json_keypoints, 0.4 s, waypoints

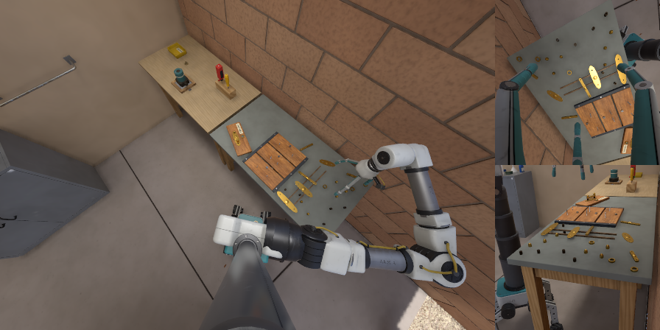R 361 -435 315, 0 0 -100, 0 100 0, 175, tips 0 -96 200, 83 48 200, -83 48 200. Base. Camera 31 0 1123, 35 8 -93, 21 -98 -1
{"arm": {"points": [360.5, -435.0, 435.4, 360.3, -532.4, 315.3, 360.7, -337.5, 315.5], "thumb": [0.0, -96.2, 199.6], "index": [83.2, 48.0, 199.6], "middle": [-83.2, 48.0, 199.6]}, "base": [0.0, 0.0, 0.000]}

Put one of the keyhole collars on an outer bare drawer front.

{"arm": {"points": [376.7, -476.7, 409.5, 377.4, -562.8, 289.4, 376.1, -390.2, 289.7], "thumb": [0.0, -82.3, 199.7], "index": [70.7, 40.8, 199.8], "middle": [-70.7, 40.9, 199.8]}, "base": [0.2, 0.2, 0.000]}
